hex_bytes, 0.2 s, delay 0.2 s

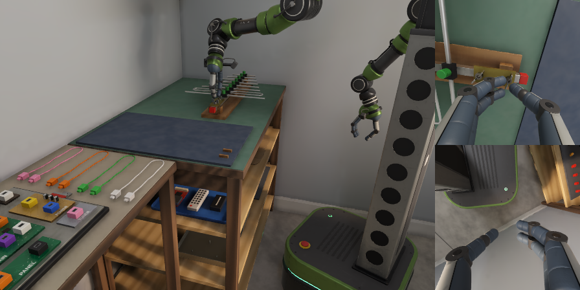R 648 586 1361, -9 99 8, -76 -12 64, 30, tips 0 -24 146, 12 23 147, -12 23 147. L -9 365 1256, 0 100 0, -24 0 -97, 5, tips 0 11 145, 12 -11 146, -12 -10 146. Base. Camera 1260, 0 42 91, 100 0 0

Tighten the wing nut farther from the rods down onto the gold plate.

800800800800800800C328008008008008008008008008007F18057F88027F72CBF12800800800800800800800800800800800800
